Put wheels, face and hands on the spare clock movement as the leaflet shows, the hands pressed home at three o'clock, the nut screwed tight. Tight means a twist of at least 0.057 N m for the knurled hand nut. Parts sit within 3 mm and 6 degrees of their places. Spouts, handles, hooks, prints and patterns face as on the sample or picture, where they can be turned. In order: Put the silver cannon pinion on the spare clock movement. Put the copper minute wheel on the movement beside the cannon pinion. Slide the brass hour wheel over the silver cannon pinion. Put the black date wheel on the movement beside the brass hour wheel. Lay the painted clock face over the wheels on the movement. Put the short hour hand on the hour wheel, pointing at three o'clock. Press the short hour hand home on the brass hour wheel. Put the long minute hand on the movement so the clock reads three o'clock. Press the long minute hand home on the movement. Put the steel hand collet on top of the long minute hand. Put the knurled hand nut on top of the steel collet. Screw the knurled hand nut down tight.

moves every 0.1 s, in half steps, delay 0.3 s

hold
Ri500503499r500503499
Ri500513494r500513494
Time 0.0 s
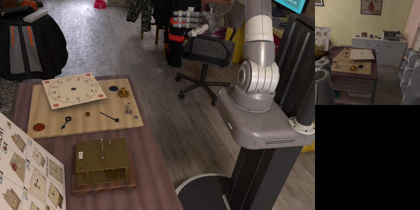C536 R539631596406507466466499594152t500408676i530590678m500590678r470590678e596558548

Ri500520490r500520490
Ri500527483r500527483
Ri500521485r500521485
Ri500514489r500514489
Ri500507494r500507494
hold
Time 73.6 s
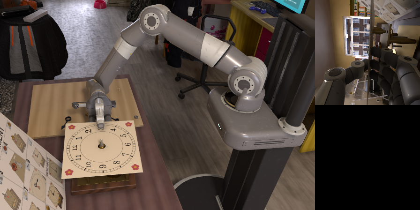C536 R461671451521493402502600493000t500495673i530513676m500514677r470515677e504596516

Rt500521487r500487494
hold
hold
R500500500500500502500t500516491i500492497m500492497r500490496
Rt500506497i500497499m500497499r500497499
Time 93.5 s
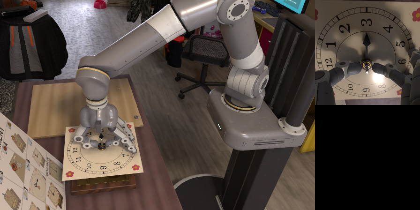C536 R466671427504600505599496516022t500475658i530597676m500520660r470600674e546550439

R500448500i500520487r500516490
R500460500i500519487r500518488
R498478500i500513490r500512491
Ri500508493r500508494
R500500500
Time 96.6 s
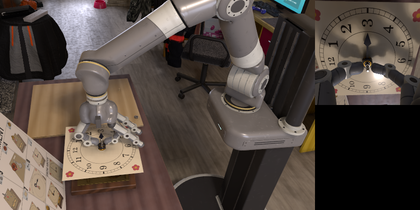C536 R466670428503600500599497516014t500480658i530625657m500517660r470625657e547549441

R502534500
R502544502t500503500i500497503m500494499r500496503
R504548501t500507499i500493506m500485496r500493506
R506550501t500513496i500493506m500477491r500493506
R504542499t500514497i500492506m500474490r500492506
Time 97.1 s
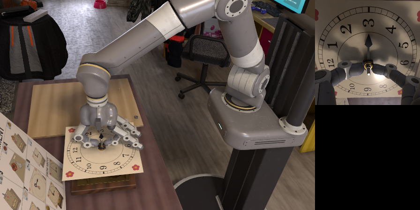C536 R465672428502600500599498516015t500481654i530624657m500519657r470625657e545549441

R504530499t500514497i500492506r500492506
R506512499i500492506r500492505
R504490499t500510497i500495503m500480492r500495503
R504466499t500504497i500502499m500494496r500501499
R502442500t500501497i500505496m500501497r500506496
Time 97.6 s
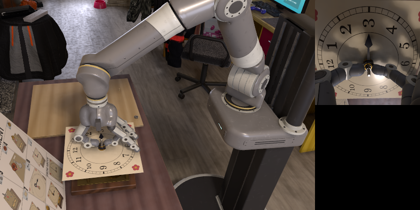C536 R465672428503600500599498516013t500482654i530613666m500518656r470613666e545550441

R500440502m500505499r500505497
R500458500t500495501i500505496m500505502r500506496
R498480500t500494503i500504497m500504503r500507495
R498492500t500494504i500506495m500504504r500507495
Ri500505495m500504503r500506495
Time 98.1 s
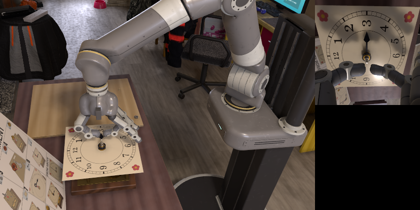C536 R466661428503600500599497516009t500484653i530611668m500516655r470615664e549546444

Rt500497502i500508493m500503502
Ri500507494
Rt500499501m500501501r500503497
R500500502t500498501m500502501r500504496
R502504512500502500500i500501499
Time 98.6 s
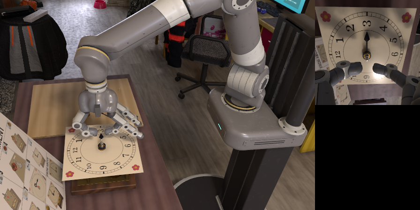C536 R466659428503600500599497516020t500477657i530622659m500521659r470622660e550546445

R501508526500504500500m500501500r500505496
R502514549500508500500r500503497
R504520571500512500500r500503497
R506526589500516500500r500501499
R507528603500518500500
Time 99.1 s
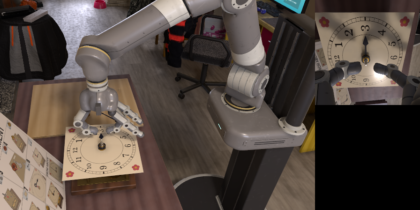C536 R466660432503600500599497514024t500476658i530624657m500522660r470623658e550545445

R506530607500518500500
R506530607500518500500
R505530605502518500500
R507530605502518500500
R507530605500518500500
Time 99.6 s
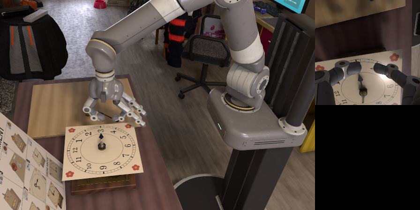C536 R467668458503600499600497498024t500475658i530624657m500522660r470625657e548544452

R507532603500518500500e468510531
R504540587502518500500e463514526
R504550567502518500500e460522516
R503556542500516502500e461526508
R503554524500512502500
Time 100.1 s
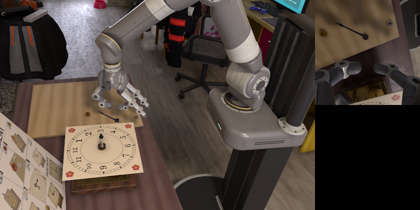C536 R469677486504600499598496481024t500475658i530624657m500522660r470625657e540546459

R500540510500508500500
R500526502500506500500
R500512500
hold
R500500498
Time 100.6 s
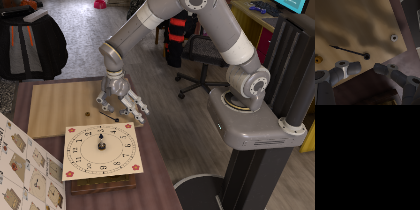C536 R470690495504600498595496469024t500475658i530624657m500522660r470625657e530552461

hold
hold
hold
R500508502
R502520502
R502532502
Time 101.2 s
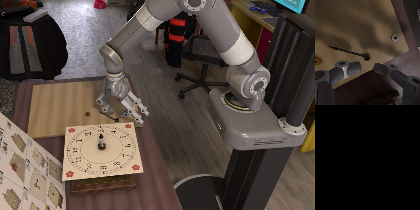C536 R470691495503600499595496468024t500475658i530624657m500522660r470625657e529553461

R502538502
R502530502
R500518502
R500506500
hold
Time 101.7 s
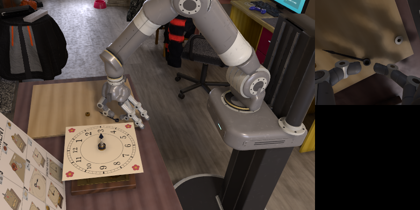C536 R470697495504600499595496468024t500475658i530624657m500522660r470625657e525556461

hold
Rt500504500m500496500
Rt500505500m500495500
Rm500495500
Rt500504500m500495500
Rt500503500m500495500
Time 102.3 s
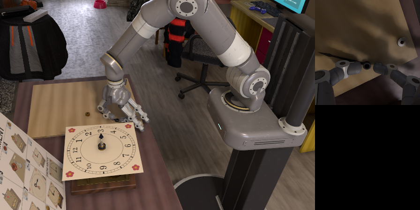C536 R470700495503600499595496468021t500477658i530624657m500521660r470625657e524557461

Rt500503500m500495500
Rt500499499m500499499
Rt500501498i500496504m500496497r500495504
Ri500493506r500493506
Rt500503498i500493506m500495498r500493506
Rt500503499i500492506m500496499r500492506
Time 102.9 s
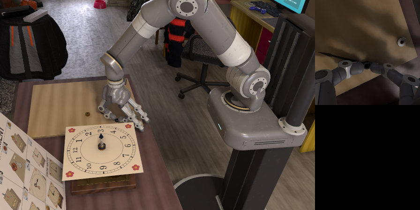C536 R470699495503600499595496468012t500480658i530624657m500515660r470625657e524557461

Ri500492506r500492506
Ri500492505r500492506
Ri500494504r500493505
R500496500i500495503
R500488500i500495503r500498501
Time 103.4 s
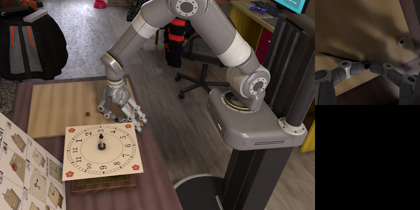C536 R470699495503600499595496468011t500481657i530613666m500514659r470613666e524557461

R500468500500496500500
R500446500500490500500t500504498i500494503m500494497r500497501
R500424500500484500500i500493504r500495503
R499410496500480500500i500493504r500493504
R499408484500478500500i500494503r500492504
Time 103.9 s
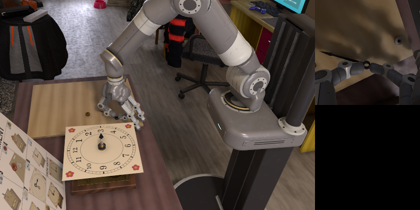C536 R470694495503600499596496471010t500481658i530605671m500514660r470607670e526555461

R498416470502476498500
R497436445502476498500
R494454424500476500500i500498501r500497501e538480494
R493468407500476500500e528488488
R493476397500476498500e520496479
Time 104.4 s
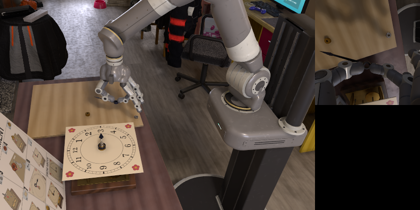C536 R470671490503600500599497490010t500481658i530596675m500514660r470598675e541545462

R492480391500476498500
R492478391500476500500
R494478393500476500500
R495480395500476500500
R493482397498476500500
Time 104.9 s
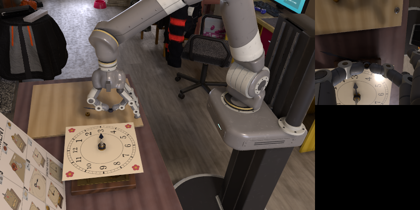C536 R468663463503600501599496513010t500481658i530595676m500514660r470595676e549542458

R492484402498476500500
R493492418500478500500
R495502436500482500500
R498508462498488498500
R499508484498494500500
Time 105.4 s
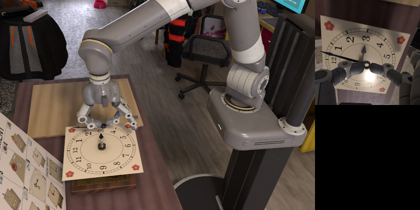C536 R466658435503600502593497536010t500481658i530595676m500514660r470595676e551543450

R499506496498496500500
hold
hold
hold
R502504500503500504500
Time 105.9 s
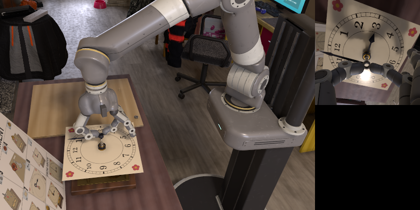C536 R466660428503600502590496544010t500481658i530595676m500514660r470595676e549545447

R502512500504498507500
R502522500504498507500
R502530500
R500526500502500502500
R500516500
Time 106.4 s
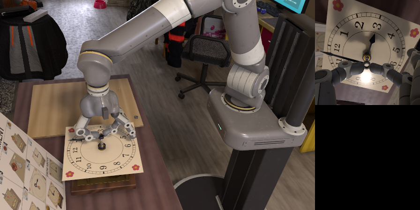C536 R466662428500600503589499545010t500481658i530595676m500514660r470595676e550545446

R500506502
R500504502
hold
R500502500
hold
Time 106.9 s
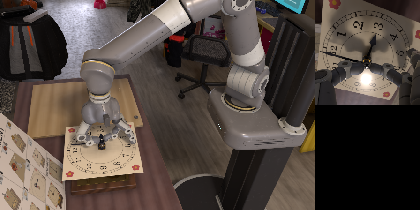C536 R466667428499600505589499545010t500481658i530595676m500514660r470595676e549546444

R498500498
R500500498
R504500499
hold
R502500502
R498502502
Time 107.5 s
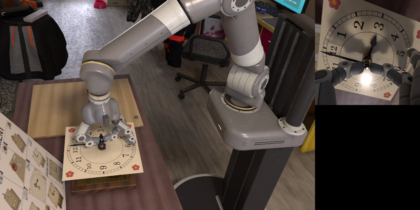C536 R466667428499600505589499545010t500481658i530595676m500514660r470595676e549547444

hold
R498502500
R500504500
R500504500
R500504500
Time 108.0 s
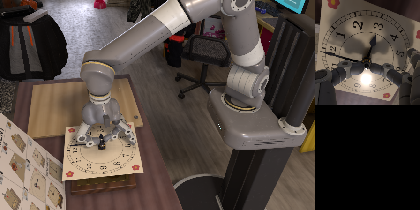C536 R466667428499600505589499545010t500481658i530595676m500514660r470595676e549547444

R500504500
hold
hold
Rt500502499m500497499
Rt500501500m500499500
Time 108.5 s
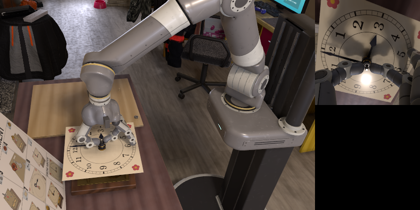C536 R466668428499600505589499545010t500481658i530595676m500514660r470595676e548547444

Rt500498500m500502500
Rt500497500m500503500
Rt500496500m500504500
hold
Rt500499500i500513493m500503500r500513493
Ri500517491r500520489
Ri500520488r500520488
R500498500i500516489r500516489
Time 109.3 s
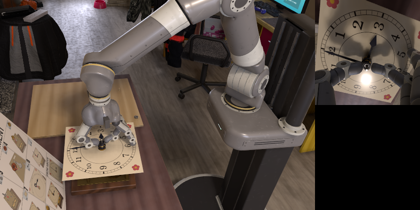C536 R466669428499600505589499545017t500478658i530595676m500518660r470595676e548547444

R500496500i500512490r500511492
R500494500i500508493r500507494
R500492500
R500488500497500496500r500502498
R498490498497500495500t500505500m500495500
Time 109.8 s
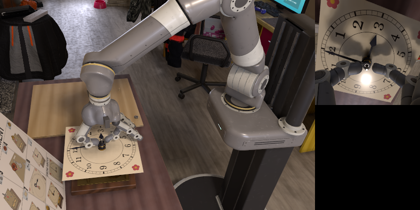C536 R466668428499600505589499545019t500477658i530620661m500520660r470621660e548547444

R498496500497500495500i500501499
R500500498497500496500t500505500
R500500498498500498500t500499500m500499500
Rt500501499i500497503m500497498r500501499
Rt500499500i500500501m500499500r500503497
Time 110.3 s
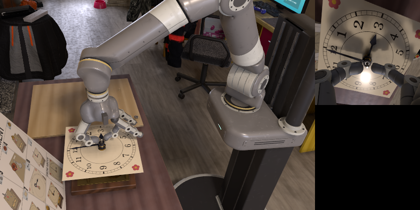C536 R466666428502600503589497545013t500480658i530624657m500516660r470622660e547547445

Rt500502499i500498502m500497499r500501499
Rt500502500i500501499m500500501r500503497
Ri500500499m500499500
R500500502t500501500i500503497
R500504502t500501501i500505496m500501501r500505496
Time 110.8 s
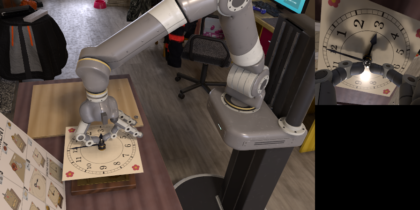C536 R466666427503600502589497545009t500482657i530624658m500513659r470621660e547547445

R500510502i500503497
R500516500i500504496
R500520500i500502498r500501499
R502528500
R502538500
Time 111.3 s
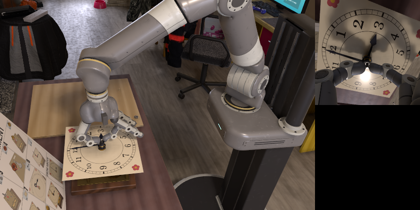C536 R466667428503600502589497545007t500484658i530623658m500514660r470624658e547547445

R502546500t500500501i500499501m500497500r500499501
R504550501t500505499i500493506m500489497r500496504
R504548501501500496500t500510497m500480492r500493506
R504536501t500514496i500492506m500475490r500491507
R504516501t500512498i500492506r500491507
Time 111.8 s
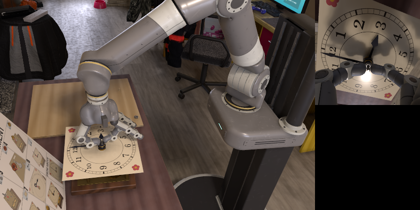C536 R465669427501600501589498545008t500485654i530625657m500516656r470624657e546548444

R504494501i500492506r500494504
R502470500t500512496i500492505r500498502
R502452500t500506496i500498501m500489493r500501499
R500442498t500501497i500505497m500501497r500504497
R500456500t500498497m500503497
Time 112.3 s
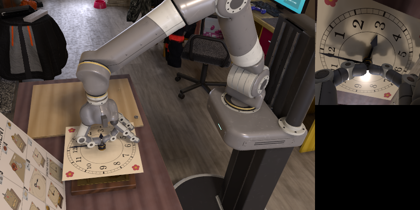C536 R466669428503600501589497545000t500487654i530613666m500511657r470609670e546548444

R500486500t500494501i500508494m500507502r500508494
Rt500494503i500507494m500506504r500510492
R500500500t500495503i500507494m500505504r500510492
Rt500496503i500505495r500508494
R500500500i500503497m500502501r500505496
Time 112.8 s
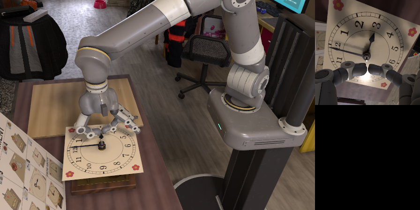C536 R466659428503600501589497545003t500486654i530616664m500512656r470612667e549545447

Ri500502498m500502501
R499502504500498500500t500496501m500504501r500501499
R497504515500496500500
R493508534500490500500
R489512555500484500500t500499500m500501500r500502498
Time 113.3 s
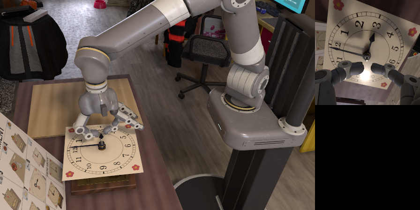C536 R466659428503600502589496545013t500481657i530623657m500517660r470624658e549545447

R487516574500478500500
R488520590500474500500i500501500
R490522600500472500500
R497522603500472500500
R505522601500470500500
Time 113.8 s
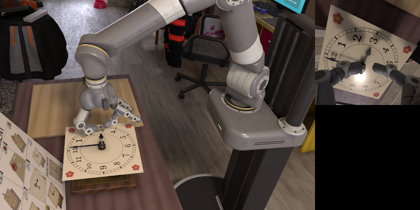C536 R463662439503600502583496556020t500477658i530624657m500520660r470623659e547545450

R514524599500470502500
R526524595500472502500
R537524592502472500500
R546524586502470500500
R556524582502470500500
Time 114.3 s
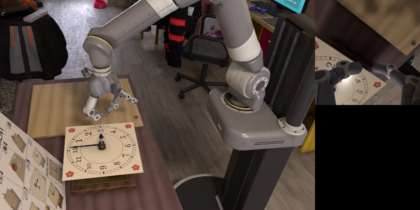C536 R464668467502600502564497577020t500477658i530625657m500520660r470623659e544544461

R563524579500472500500
R564524575500472500500
R560530563502470500500
R551540549502470500500
R536548534502474500500
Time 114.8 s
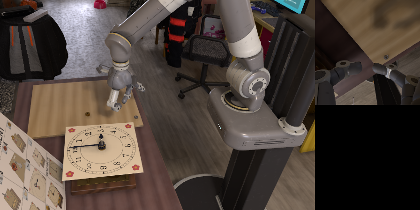C536 R477675491501600503540497592020t500477658i530625657m500520660r470623659e548540471

R521550520502478500500
R510544508500482500500
R504532501500488500500
R500518502
R500506500500498500500
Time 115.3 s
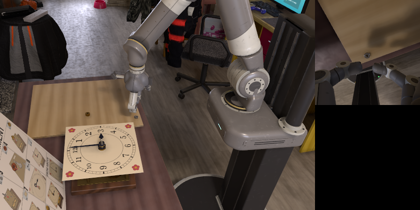C536 R489687503500600504514496599020t500477658i530625657m500520660r470623659e546540477

hold
hold
R500510500
R500520498
R500532498
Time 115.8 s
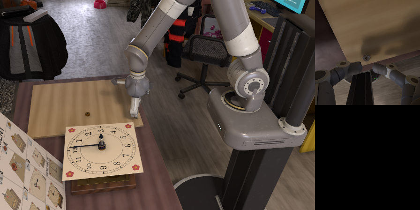C536 R490691503500600503508497600020t500477658i530625657m500520660r470623659e543542478

R500538500
R502530500
R500516500
R502506500
R500502500
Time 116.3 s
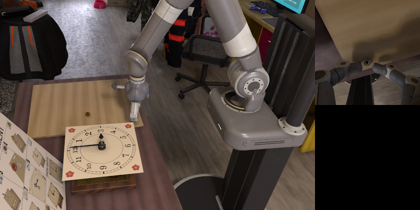C536 R490698503500600503509497600020t500477658i530625657m500520660r470623659e537545478

hold
Rt500504500m500496500r500502498
Rt500505500m500495500
Rm500495500
Rt500504500m500495500
Rt500503500m500495500
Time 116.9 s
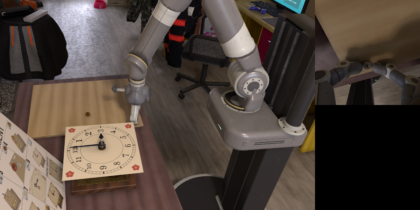C536 R490700503500600503509497600019t500478658i530625657m500520660r470623659e535546479

Rt500499500m500498499r500502498
Rt500501498i500496503m500496497r500499501
Ri500493506r500496503
Rt500503498i500493506m500496498r500495504
Rt500503499i500492506r500495504
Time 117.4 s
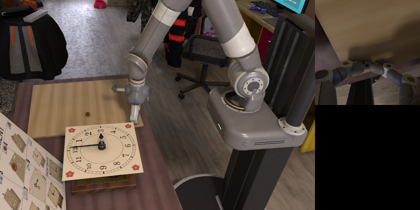C536 R490700503500600503509497600010t500482658i530625657m500515661r470622659e536546479

Ri500492506r500494505
hold
Ri500494504m500496499r500498502
R500500500
R500496500
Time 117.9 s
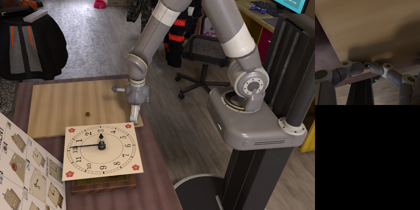C536 R490700503500600503509497600010t500481658i530614665m500514660r470616665e536546479

R500490500
R500472500500496500500i500496503
R500454498500490500500e538476504
R498438492500486500500
R495428487500484498500i500500499
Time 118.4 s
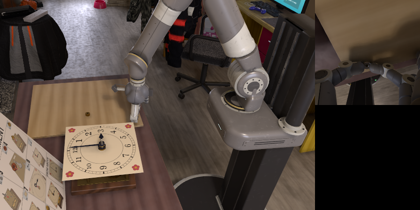C536 R490699503500600504509496600009t500482658i530609669m500514660r470611668e537546478

R489430468500480498500
R483438448500478500500i500500499
R477450429500478500500i500499501
R472462414500478498500
R469468408500478498500
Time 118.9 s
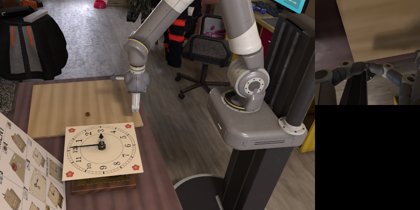C536 R488682499500600504495496600009t500482658i530607670m500514660r470611668e550538478

R466470407500478500500
R469468408500478500500
R470468406498478500500
R468470406498478500500
R468470406500478500500
